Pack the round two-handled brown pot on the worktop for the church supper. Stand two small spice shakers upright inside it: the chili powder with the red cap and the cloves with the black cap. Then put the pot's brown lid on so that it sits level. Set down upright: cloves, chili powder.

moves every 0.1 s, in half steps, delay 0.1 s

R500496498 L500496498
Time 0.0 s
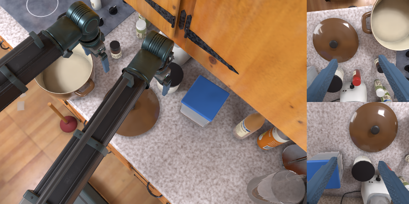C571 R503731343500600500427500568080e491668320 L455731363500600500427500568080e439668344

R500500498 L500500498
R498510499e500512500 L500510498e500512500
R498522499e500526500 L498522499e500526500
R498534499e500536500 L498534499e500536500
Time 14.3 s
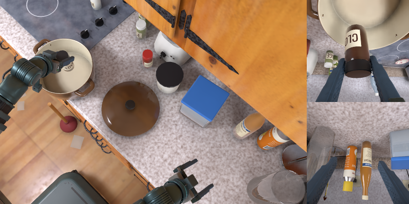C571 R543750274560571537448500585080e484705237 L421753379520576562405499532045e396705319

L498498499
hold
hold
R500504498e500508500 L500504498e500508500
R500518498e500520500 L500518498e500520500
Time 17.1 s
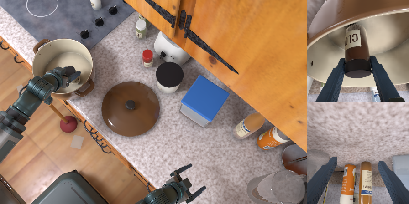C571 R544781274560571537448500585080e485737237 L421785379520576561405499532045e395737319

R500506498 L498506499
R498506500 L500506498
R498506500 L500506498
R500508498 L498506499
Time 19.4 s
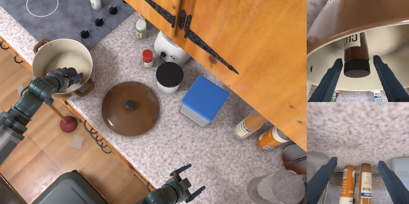C571 R544783274560571537448500585080e485739237 L421787379520576561405499532060e396739319

R498468499e500470500 L500466498e500470500
R498452499e498460499 L498452499e499460496
R498444499e495454497 L498444499e497454495
R500444498e495456497 L498444499e499456494
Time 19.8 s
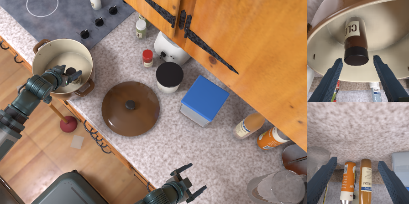C571 R543776274561570537448500585080e484733237 L421780379520576562405499532060e396733319

R500450498e500456500 L500450498e500456498
R500464498e503462503 L500462500e503462503
R498482500
hold
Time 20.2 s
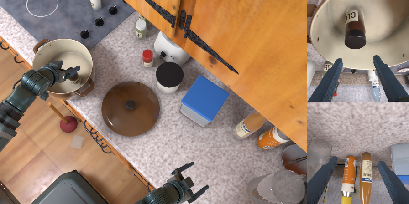C571 R544768274560571537448500585080e484724237 L422771379520576562405499532060e396724319

hold
hold
R500496498
L504496499500500500520
L526496506500504500500
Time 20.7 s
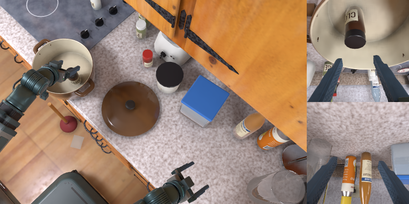C571 R544768274560571537448500585080e484723237 L422771379520576562405499532060e396723319

L553498513500510500500
L582498522498514500500
L600498526498516500500
L608498528500518500500
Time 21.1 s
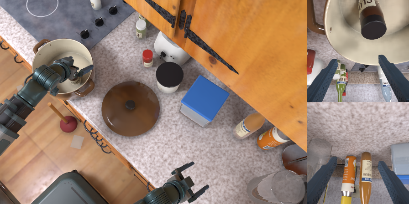C571 R544768274560571537448500585080e485723237 L435771383524577559408499539080e403723324

L608498528500520498500
L608498528500520498500
L604498527500518498500
L606498526500518500500
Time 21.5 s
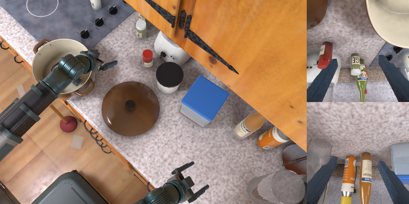C571 R544768274560571537448500585080e485723237 L459772389533577555415499552080e421723334

L606498526500518500500
L606498526500518498500
L604498527500518498500
L591498524500516500500
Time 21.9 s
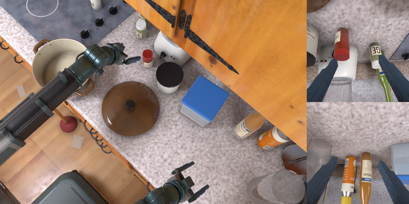C571 R544768274560571537448500585080e485723237 L483772396540577549422500563080e439723345

L577498519500514500500
L557498512500510498500
L539496508500508498500
L519496503
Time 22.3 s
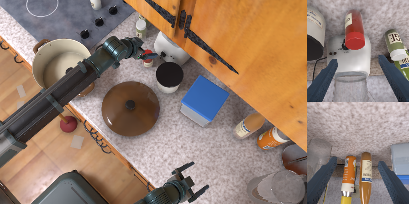C571 R544768274560571537448500585080e485723237 L499772400544578545428500570080e453723353

hold
L498496499
hold
hold
hold
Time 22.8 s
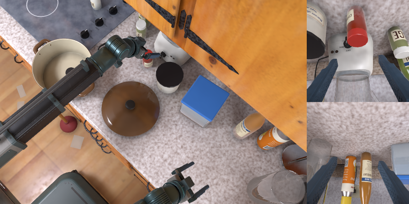C571 R544768274560571537448500585080e485723237 L500772400544578545429500571080e455723354

R498502499 L498502499
R498514499e500518500 L498514499e500518500
R498530499e500532500 L498530500e500532502
R498544499e503542503 L500544500e503542505
R500552498e505544503 L500552498e505544505
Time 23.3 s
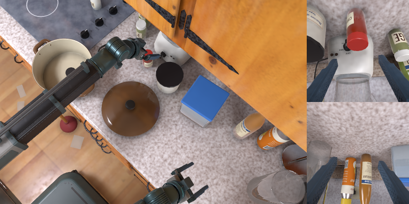C571 R543771274560571537448500585080e484727237 L500776401545578545429500571080e455727354

R500552498e507544502 L500552498e505544505
R498546499e502544501 L498546499e500544502
R498534499e496542499 L498534499e495542497
hold
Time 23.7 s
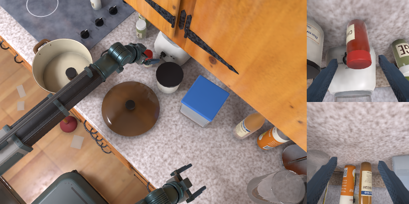C571 R544782274559572536448500585080e485737237 L500786401544578544429500571080e456737355

L498500499
hold
hold
R498498500
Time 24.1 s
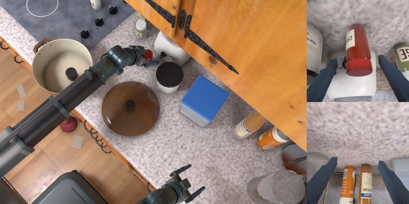C571 R544784274560571537448500585080e484740237 L500789401544578545429500571080e455740354

L500498498500500500460
L500498500500500500460
L499496502500500500460
L499496502
L498496500500500500460
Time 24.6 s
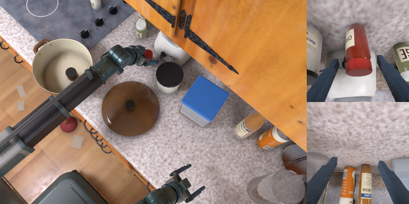C571 R544784274560571537448500585080e484740237 L500789401544578545429500571067e455740354

L500496498500500500460
L500496498500500500460
L500496498500500500490
L498496499500500500490
L498496499500500500490
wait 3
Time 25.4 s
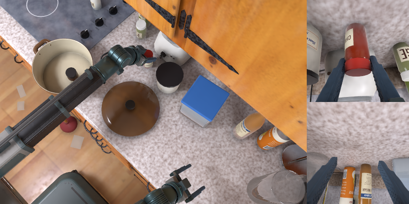C571 R543784274560571537448500585080e484740237 L500789401544578545429500571045e455740355

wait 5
R500494498 L498494499
R500486498e500490500 L498484499e498490500
R498472499e500476500 L498470499e498476500
R498458499e500462500 L498458499e498462500
R498446499e498456499 L498446499e498456499
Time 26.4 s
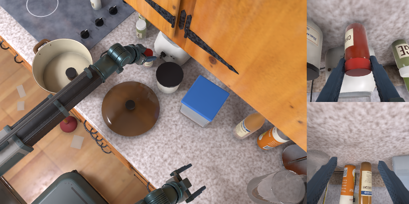C571 R544781274560571537448500585080e484737237 L500785401544578545429500571045e455737355

R498438499e493456498 L500436498e493456496
R498442499e495456497 L500438498e495456495
R500446498e500456500 L500444498e498456500
R500448500e500456500 L498446500e498456500
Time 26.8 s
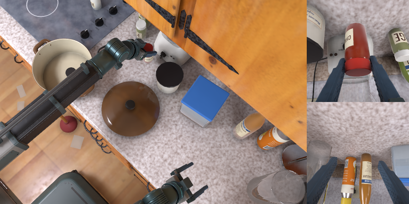C571 R543770274561569538448500585080e484727237 L500774401546576546429500571045e454727354

R498446499e500456500 L498446499e498456500
R498448499e498456500 L498446499e498456500
R498446499e500456500 L498444499e498456500
R500446498e500456500 L500444498e498456500
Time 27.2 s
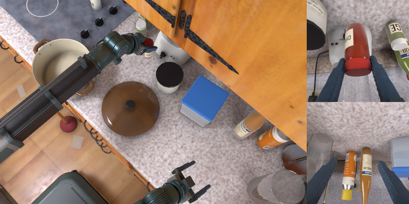C571 R544760274561570537448500585080e484717237 L500764401545577546429500571045e455717354

R498450499e500456500 L498448499e500456500
R498458499e505456503 L498454499e503456503
R498470499e505468503 L498468499e503468505
hold
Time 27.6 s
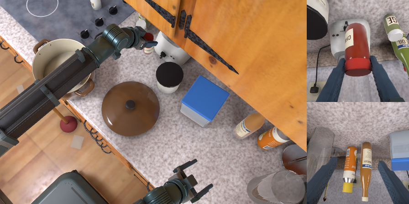C571 R543751274560571537448500585080e484707237 L500755401545578545429500571045e455707354

hold
hold
hold
L493494498
L470494497502492500500
